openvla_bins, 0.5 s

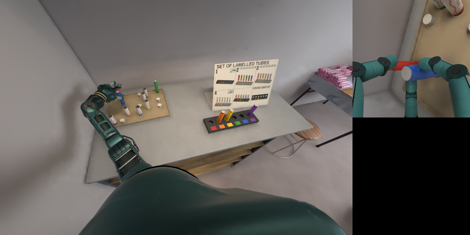R -370 -156 750, 8 -23 97, -7 97 23, 33, tips 0 -31 153, 18 11 153, -18 11 153. Base. Head -18 53. Camera 641, 0 -59 -80

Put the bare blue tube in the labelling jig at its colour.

192 104 82 128 138 143 32 128 128 128 128 128 128 128 128 128 128 128 128 128 128
